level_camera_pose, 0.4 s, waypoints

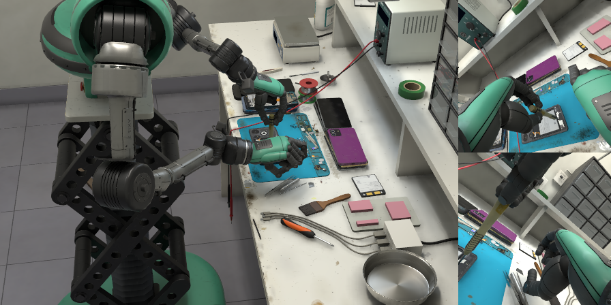R 151 1073 1443, 61 79 8, 78 -62 11, 16, tips 17 25 106, 17 68 107, 6 44 74, -10 41 66, -21 39 60. L 91 995 1536, 2 100 3, -95 3 -31, 5, tips 15 -38 124, 24 -57 125, 6 -58 125, -10 -43 56, -22 -42 51. Base. Camera 1888, -1 58 81, 100 1 0
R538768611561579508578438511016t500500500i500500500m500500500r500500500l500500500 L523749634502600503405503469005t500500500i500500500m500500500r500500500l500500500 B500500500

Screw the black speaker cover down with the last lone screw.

Rt500499501 L523749634503600502400503508000t501489496i499506498m500504498l501501501
